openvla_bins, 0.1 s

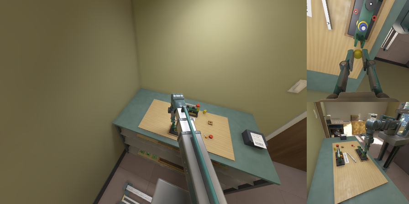R 156 142 838, -1 73 68, -3 68 -73, 19. Base. Camera 844, 0 -73 -69

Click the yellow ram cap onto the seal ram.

134 134 130 128 128 128 0 128 128 128
